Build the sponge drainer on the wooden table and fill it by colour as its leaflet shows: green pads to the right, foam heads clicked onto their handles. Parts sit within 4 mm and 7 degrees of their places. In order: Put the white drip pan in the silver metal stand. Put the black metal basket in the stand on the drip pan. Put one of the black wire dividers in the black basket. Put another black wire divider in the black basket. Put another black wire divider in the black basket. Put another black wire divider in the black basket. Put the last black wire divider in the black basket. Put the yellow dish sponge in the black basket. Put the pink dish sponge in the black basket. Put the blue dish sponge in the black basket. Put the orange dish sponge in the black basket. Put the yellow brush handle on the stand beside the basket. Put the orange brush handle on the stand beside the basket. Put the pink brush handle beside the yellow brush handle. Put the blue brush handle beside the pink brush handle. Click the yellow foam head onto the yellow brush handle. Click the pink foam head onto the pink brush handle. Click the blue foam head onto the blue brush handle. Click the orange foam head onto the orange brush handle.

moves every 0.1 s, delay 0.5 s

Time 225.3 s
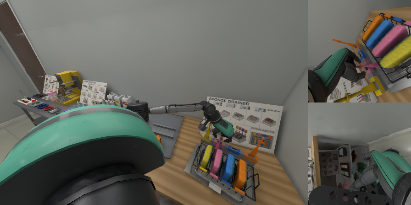C529 R539681185511509599571569486096t515488623i521606624m504606625r487607622l472604602e476591162 L589618350518594528423495564018t515477624i515430625m507456574r490460566l479461559e480567346 E563528

L498493495
L496487490
L495479487
L494475487
L494467488
L495463488
L496466490
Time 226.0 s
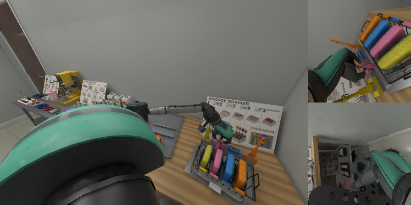C529 R539681185511509599571569486096t515488623i521606624m504606625r487607622l472604602e476591162 L588617348518594528423496564018t515477624i515430625m507456574r490460566l479461559e479566347 E563528

L497475492
L498486497
hold
hold
hold
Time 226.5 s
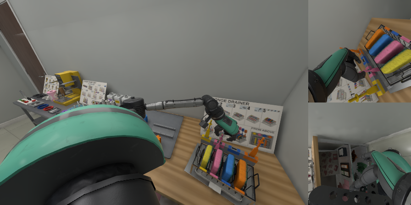C529 R539681185511509599571569486096t515488623i521606624m504606625r487607622l472604602e476591162 L585602342518594528423496564018t515477624i515430625m507456574r490460566l479461559e476561348 E563528

hold
Lt500501500i500498500
Lt500508502i501490502m499499511
Lt500521502i503478502m498490532
Lt500530499i503472499m498459546
